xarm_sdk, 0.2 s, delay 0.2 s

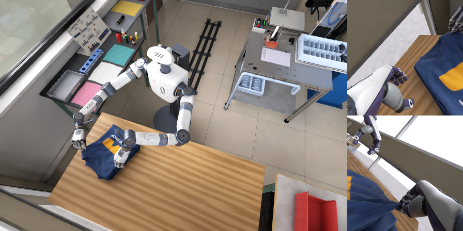R 811 -103 145, 43 55 -72, 44 57 69, 0, tips 15 37 126, 21 52 126, 4 51 126, -12 47 122, -27 49 109. L 691 181 202, 0 0 -100, -100 1 0, 50, tips 14 -14 124, 21 -79 125, 4 -79 125, -13 -80 121, -28 -81 110. Base. Camera 703 627 1333, -36 -31 -88, -64 77 -1
right.set_servo_cartesian([811.0, -102.6, 145.0, 136.2, 0.2, 142.3])
right.set_gripper_position(0)
right.move_thumb(14.8, 36.6, 125.8)
right.move_index(20.9, 51.6, 126.0)
right.move_middle(3.8, 50.7, 125.6)
right.move_ring(-12.4, 46.8, 121.7)
right.move_little(-27.1, 49.1, 109.5)
left.set_servo_cartesian([690.9, 180.8, 202.4, -179.8, -0.3, -90.5])
left.set_gripper_position(443)
left.move_thumb(14.4, -14.1, 124.4)
left.move_index(21.1, -79.1, 125.0)
left.move_middle(3.7, -79.0, 125.2)
left.move_ring(-12.6, -79.7, 121.3)
left.move_little(-28.0, -81.2, 109.5)
base.move(0.0, 0.0, 0.0)

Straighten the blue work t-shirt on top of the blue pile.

right.set_servo_cartesian([820.2, -112.3, 131.4, 133.3, 0.3, 141.1])
right.move_thumb(16.4, 54.0, 120.0)
right.move_index(20.0, 41.4, 122.3)
right.move_middle(4.2, 46.6, 123.5)
right.move_ring(-12.4, 47.4, 121.6)
right.move_little(-27.1, 49.5, 109.5)
left.set_servo_cartesian([690.9, 180.8, 202.7, -179.8, -0.3, -90.5])
left.set_gripper_position(445)
left.move_thumb(14.6, -13.8, 124.4)
left.move_index(21.1, -79.3, 125.0)
left.move_ring(-12.6, -79.8, 121.3)
left.move_little(-27.9, -81.4, 109.5)
